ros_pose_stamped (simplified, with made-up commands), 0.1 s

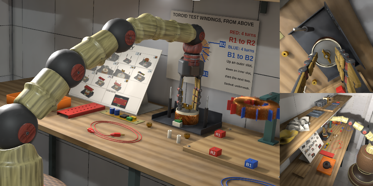R 835 -34 85, -1 0 -100, 83 -56 0, 50. Base. Camera -681 -995 585, 76 60 -25, 63 -77 6
pose: {position: {x: 0.8352, y: -0.0339, z: 0.0849}, orientation: {x: -0.882, y: -0.471, z: 0.003, w: 0.001}}
gripper: {position: 0.0502}
base: {forward: 0.0000, left: 0.0000, turn_left: 0.000}

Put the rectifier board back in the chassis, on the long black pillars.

pose: {position: {x: 0.8357, y: -0.0342, z: 0.0892}, orientation: {x: -0.882, y: -0.471, z: 0.003, w: 0.001}}
base: {forward: 0.0000, left: -0.0001, turn_left: 0.000}
